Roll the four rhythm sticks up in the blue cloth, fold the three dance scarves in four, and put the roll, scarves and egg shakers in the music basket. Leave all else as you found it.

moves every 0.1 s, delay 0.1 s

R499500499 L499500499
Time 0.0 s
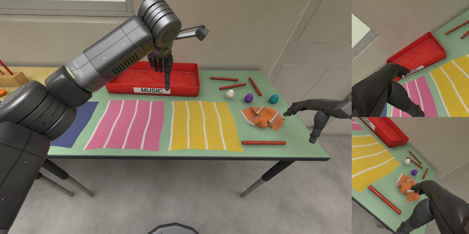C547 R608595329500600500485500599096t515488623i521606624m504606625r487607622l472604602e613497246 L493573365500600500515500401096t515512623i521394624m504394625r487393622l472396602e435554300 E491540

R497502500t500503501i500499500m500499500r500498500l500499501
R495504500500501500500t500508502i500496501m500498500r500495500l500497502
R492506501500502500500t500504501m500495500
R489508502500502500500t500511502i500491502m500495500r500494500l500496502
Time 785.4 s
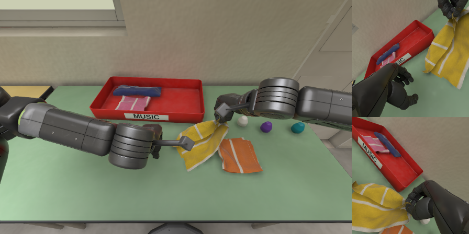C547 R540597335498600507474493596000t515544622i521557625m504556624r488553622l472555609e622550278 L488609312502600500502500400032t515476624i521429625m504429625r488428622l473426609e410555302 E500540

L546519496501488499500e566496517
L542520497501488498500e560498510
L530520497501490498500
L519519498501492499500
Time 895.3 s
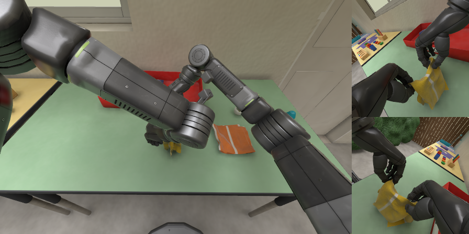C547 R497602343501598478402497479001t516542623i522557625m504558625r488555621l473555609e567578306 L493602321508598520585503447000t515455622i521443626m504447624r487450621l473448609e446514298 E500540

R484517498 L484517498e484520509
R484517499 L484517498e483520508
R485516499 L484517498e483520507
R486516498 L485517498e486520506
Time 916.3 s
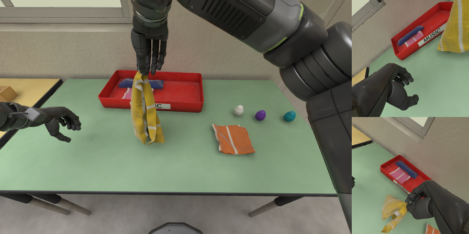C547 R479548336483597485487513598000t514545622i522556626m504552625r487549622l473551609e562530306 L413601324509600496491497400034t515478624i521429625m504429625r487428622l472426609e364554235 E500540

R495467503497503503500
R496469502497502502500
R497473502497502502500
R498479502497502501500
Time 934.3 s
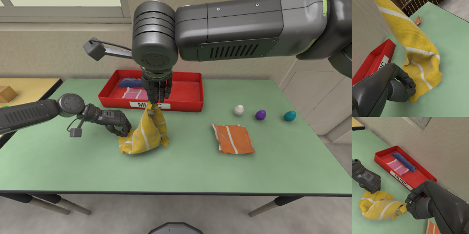C547 R484572332492599494492506599000t513545622i522556626m504552625r487549622l473551609e569517299 L445627341507600503405508470000t514459624i521447626m504447626r487452622l472451609e379555275 E500540

L501496499t500494500m500505500
R501500499 L500493499t501493497i500506498m500502498
R502500499 L500490500t502486495i499509496m500504497
R503500499 L500487500t502481493i498512495m501505497
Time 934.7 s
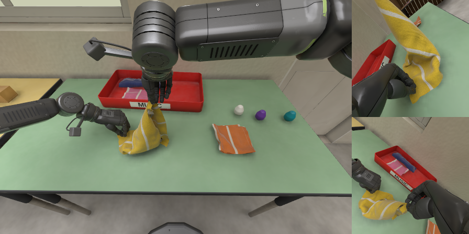C547 R484572332492599494492506599000t513545622i522556626m504552625r487549622l473551609e569517299 L445626341507600503405508470000t514458626i522449626m504451626r487453622l472451609e378555274 E500540

R505499499 L501483499
R507499499500499500500 L501480498500498500500t501498499i500501500m500499500r500496500l500496500
R509498499500496500500 L501477498499495500500t501501499i501500500m500498500
R513499498501493500500 L502476495498491501500r500497500
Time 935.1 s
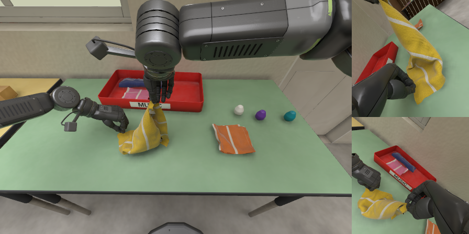C547 R485572332492599494491506599000t513545622i522556626m504552625r487549622l473551609e570517299 L445619341507600503405508469000t514456625i520448626m504451626r487452622l472450609e378552273 E500540

R521498498501491500500 L502473492497487502500e495480489
R529497497501489500500 L503470487497485502500t501496499i500501500m500501500e494478486
R535496497500488501500 L504468483497484501500e492480483
R538497496500488501500 L504469480497484501500e493483481
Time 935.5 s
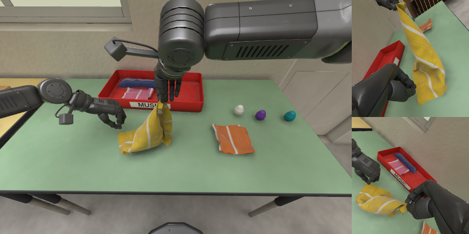C547 R493571332493600494479505598000t513545622i522556626m504552625r487549622l473551609e580519297 L446608338505600501411505454000t514460625i521450625m504449626r487449622l472447609e376545268 E500540

R540497496501488500500 L504468479497484502500m500501499
R538497496501488500500 L505468479496484502500t501497499i500501499
R535498497500489500500 L505471480496485501500
R531498497500490500500 L505472483496486501500t501496498i500502499
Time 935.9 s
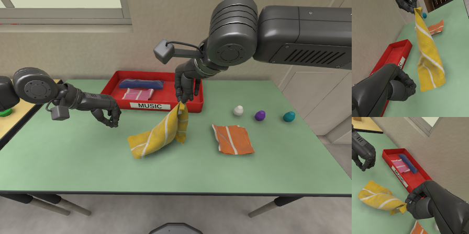C547 R508570331493600494463503593000t513545622i522556626m504552625r487549622l473551609e598524292 L447596331504600498424501435000t514458625i522449626m504450625r487449622l472447609e373540262 E500540

R529498497501491500500 L505473484497487501500t501495498
R527498496501492501500 L506473484497487501500t501495498i499503499e502485493
R527499497501492501500e523509482 L507474484496487501500t501495499
R526499496500492500500 L508475484496488501500
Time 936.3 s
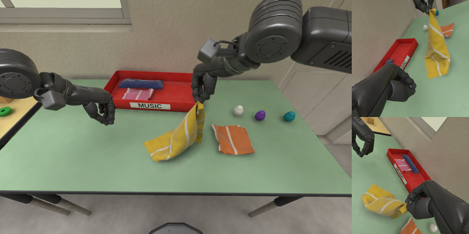C547 R520569330493600494451502587000t513545622i522556626m504552625r487549622l473551609e610529285 L449584324504600494438498422000t514458624i522449626m504450625r487449622l472447609e372535257 E500540

R526498497501492500500 L509475484496488501500
R524499497501492501500 L508477484496488501500
R522499497500493501500 L508479486497489501500
R518499497500494500500 L507483488497491501500
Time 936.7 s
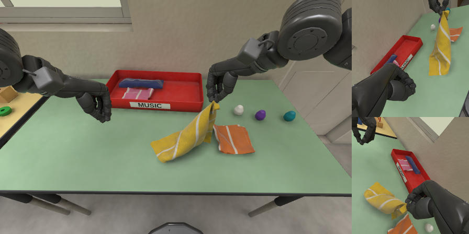C547 R531568328493600494441500580000t513545622i522556626m504552625r487549622l473551609e620534277 L452573316504599489454492412000t514458624i521448626m504449625r487449622l472447609e374527256 E500540

R514499498500495500500 L506486490498493501500
R509500498 L504491493498495501500
R505501499500498500500
hold
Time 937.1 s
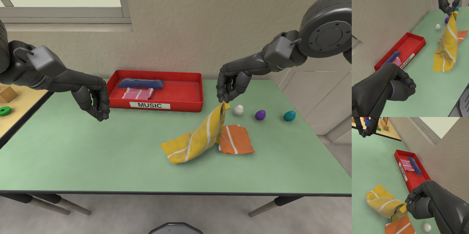C547 R536567328493600494436500577000t513545622i522556626m504552625r487549622l473551609e622536274 L454568313504599487462489408000t514457624i521448626m504449625r487449622l472447609e376524256 E500540

R500501500500500500500
hold
Lt501496498i500502499
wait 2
R499501499 Li500503499
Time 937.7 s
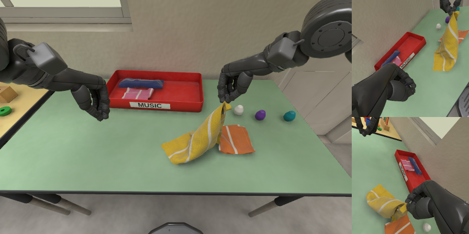C547 R537567328493600494436500577000t513545622i522556626m504552625r487549622l473551609e622536274 L455568313504599486463489408000t514457624i522448625m504449625r487449622l472447609e376523256 E500540

hold
hold
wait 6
L506508502501502500500t501496499
L513517505502505499500t501499500i499500500m500499500r500498500l500498500
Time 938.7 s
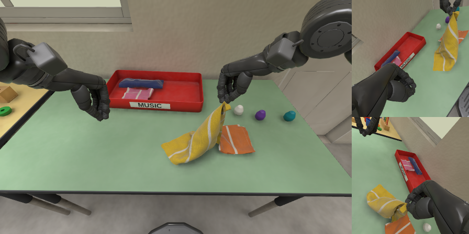C547 R536568328493600494436500577000t513545622i522556626m504552625r487549622l473551609e622536274 L455568313504599486463489408000t514458624i522449625m504449625r487449622l472447609e376523256 E500540

L519526507502508499500t501506500i500494500m500494500r500493500l500494500
L522530509503509499500t501504500i500496500m500496500r500496500l500496500e510499519
L524533510503510500500t501509500i500492500m500492500r500492500l501494500
L525534510504511500500t500504500i500497500m500497500r500497500l500497500
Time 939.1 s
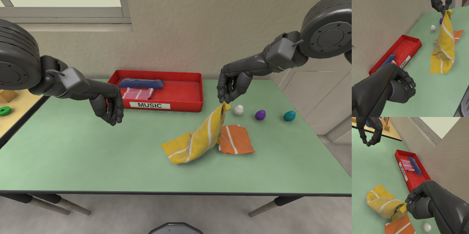C547 R536567328493600494436500577000t513545622i522556626m504552625r487549622l473551609e622536274 L461576316503599489454492412001t515461624i522445625m504445625r487444622l472443609e379523262 E500540

L526534510504511499500t500507501i499493500m500492500r500493500l500493500
L525533509504511499500t500502501i499498500m500497500r500497500l499496500
L524532509504511499500t500507500i500493500m500492500r500492500l500492500e516507526
L523531509504511499500t500502500i500498500m500498500r500498500l500498500e516509525
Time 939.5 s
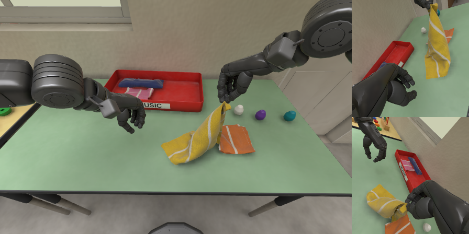C547 R536567327493600494436500577000t513545622i522556626m504552625r487549622l473551609e622536274 L473591321502600494439496421014t515468625i521439625m504438625r487438622l472436609e387526276 E500540

L522529509504511499500t500507500i500493500m500494500r500494500l500494500e517510524
L522529508503510499500t500502500i500498500m500499500r500499500l500499500e518512524
L522528508503509499500t500506500i500494500m500494500r500494500l500494500e518512523
L523528508502508499500t500502500i500499500m500498500r500498500l500498500e518515523
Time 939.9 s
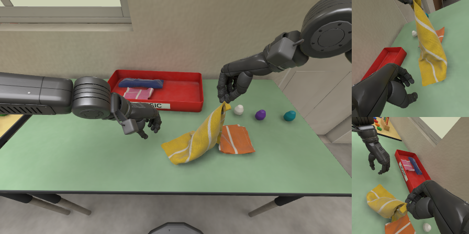C547 R536567327493600494436500577000t513545622i522556626m504552625r487549622l473551609e622536274 L481601324502600497429500429024t515473625i521433625m504434625r487433622l472431609e392528283 E500540

L522527508502508499500t500504500i500496500m500496500r500496500l500496500e518513521
L521525508502508499500i500498500
L519524507503508499500m500498500r500498500l500498500
L517522505502507499500t500502500i500499500l500498500
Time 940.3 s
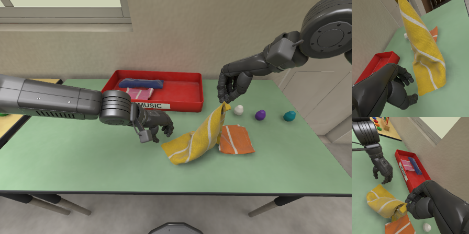C547 R536568328493600494436500577000t513545622i522556626m504552625r487549622l473551609e622536274 L490613328503600499421502438031t515476624i521430625m504430625r487429622l473428609e400534292 E500540

L512519503502507499500i500499500r500499500l500499500
L508516502502506500500
L504515500
L502514499
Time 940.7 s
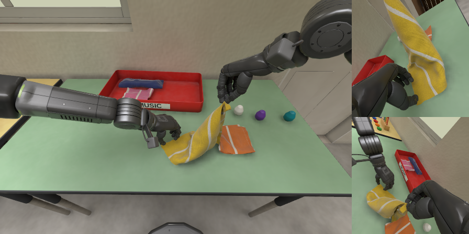C547 R536568328493600494436500577000t513545622i522556626m504552625r487549622l473551609e622536274 L495620330504600502416504446034t514478624i521429625m504429625r487428622l473426609e405539297 E500540

L501512499
L501510500
L501509500
L500507500
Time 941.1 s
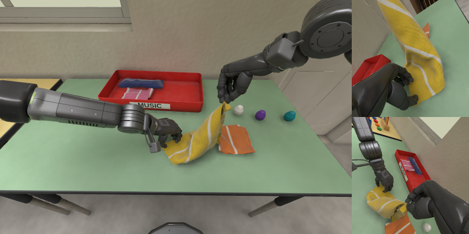C547 R536568328493600494436500577000t513545622i522556626m504552625r487549622l473551609e622536274 L496625329503600502415504447034t514478624i521428625m504429625r487428622l473426609e406543298 E500540

L500505499
hold
hold
hold
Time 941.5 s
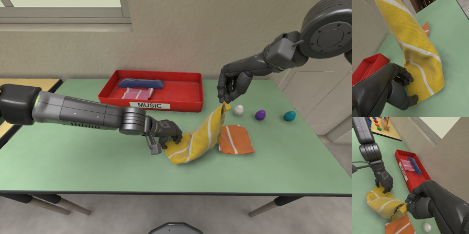C547 R536568328493600494436500577000t513545622i522556626m504552625r487549622l473551609e622536274 L496627330503600502415504447034t514478624i521428625m504429625r487428622l473426609e406545299 E500540

L500502499
L500503499
L500504500
L500505500t501500500
hold
